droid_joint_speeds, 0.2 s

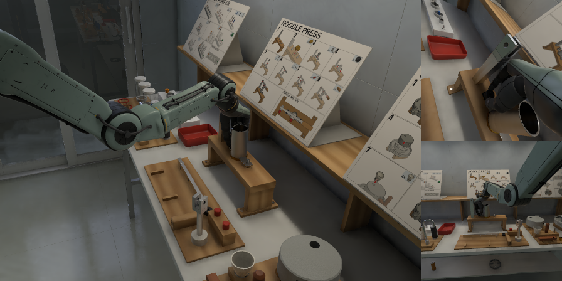R joints -21 38 61 12 -64 -20, 747 310 143, 0 0 -100, 78 62 -1, 10, tips 15 35 149, 22 75 150, 8 54 84, -14 50 75. Torso joints 745. Camera 279 -692 746, 32 81 -49, 94 -35 2

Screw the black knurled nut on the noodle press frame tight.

[0.00, 0.00, -0.01, 0.00, 0.01, 0.00, 0.86, -0.004, -0.045, 0.007, -0.004, 0.041, 0.007, 0.000, 0.000, 0.000, 0.000, 0.000, 0.000, 0.000]
